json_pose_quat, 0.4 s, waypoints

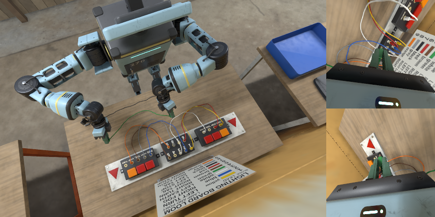R 464 -377 1030, 52 -15 -84, -79 27 -54, 11. L 475 9 1030, 54 13 -83, 80 24 55, 11. Base. Camera 689 -137 1885, -30 13 -95, 40 91 0
{"right": {"position": [0.464, -0.377, 1.030], "rotation": [0.174, -0.559, 0.779, -0.224], "gripper": 0.011}, "left": {"position": [0.475, 0.009, 1.030], "rotation": [0.182, 0.576, 0.765, 0.224], "gripper": 0.011}, "base": [0.000, 0.000, 0.000]}

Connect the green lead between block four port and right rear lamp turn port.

{"right": {"position": [0.525, -0.369, 1.034], "rotation": [0.328, -0.447, 0.824, -0.115], "gripper": 0.000}, "left": {"position": [0.564, -0.038, 1.034], "rotation": [0.336, 0.461, 0.813, 0.111], "gripper": 0.000}}
